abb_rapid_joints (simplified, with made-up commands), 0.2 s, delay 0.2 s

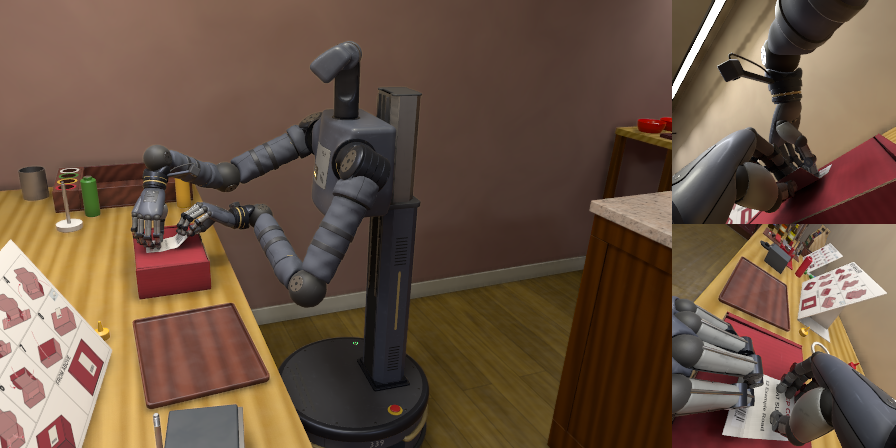R joints 64 2 -46 72 62 -82 -22, 587 83 875, 1 0 -100, 29 96 0, 23, tips 14 28 124, 21 66 125, 4 67 125, -13 67 121, -27 70 109. L joints 31 19 -68 119 120 93 -110, 523 73 891, 83 24 -50, -48 -15 -87, 4, tips 15 -36 125, 20 -53 124, 4 -56 125, -12 -55 121, -27 -55 109. Torso joints 575. Base. Camera 554 1522 1480, -28 -88 -37, -96 29 2
T_ROB_R: MoveAbsJ [63.9,2.3,-46.0,72.2,61.6,-82.3,-22.2], v10, fine, tool0;
T_ROB_R: g_MoveTo 23.4;
T_ROB_R: Set_thumb [14.0,28.3,123.8];
T_ROB_R: Set_index [20.9,66.4,125.4];
T_ROB_R: Set_middle [3.9,66.9,125.2];
T_ROB_R: Set_ring [-12.8,67.0,121.5];
T_ROB_R: Set_little [-27.5,69.8,109.2];
T_ROB_L: MoveAbsJ [31.3,19.1,-68.5,119.4,119.8,93.1,-109.7], v10, fine, tool0;
T_ROB_L: g_MoveTo 3.8;
T_ROB_L: Set_thumb [15.3,-36.1,124.6];
T_ROB_L: Set_index [20.0,-53.4,124.2];
T_ROB_L: Set_middle [4.1,-56.4,124.6];
T_ROB_L: Set_ring [-12.0,-55.5,121.1];
T_ROB_L: Set_little [-27.2,-54.6,109.4];
Set_torso [575.0];
Set_base [0.0,0.0,0.0];

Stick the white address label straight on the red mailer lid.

T_ROB_R: MoveAbsJ [63.1,2.5,-46.2,72.1,61.6,-81.8,-22.6], v30, fine, tool0;
T_ROB_R: g_MoveTo 28.3;
T_ROB_R: Set_thumb [17.0,23.3,124.8];
T_ROB_R: Set_index [20.9,66.9,124.9];
T_ROB_R: Set_middle [3.9,67.6,124.8];
T_ROB_R: Set_ring [-12.9,67.0,121.5];
T_ROB_R: Set_little [-27.6,69.1,109.3];
T_ROB_L: MoveAbsJ [32.0,18.8,-67.8,119.5,120.7,92.9,-110.5], v20, fine, tool0;
T_ROB_L: g_MoveTo 41.2;
T_ROB_L: Set_thumb [15.1,-13.9,123.3];
T_ROB_L: Set_index [21.0,-75.5,125.1];
T_ROB_L: Set_middle [4.1,-75.5,125.5];
T_ROB_L: Set_ring [-12.0,-71.6,121.0];
T_ROB_L: Set_little [-28.2,-77.1,109.4];
Set_base [-0.1,0.0,0.0];
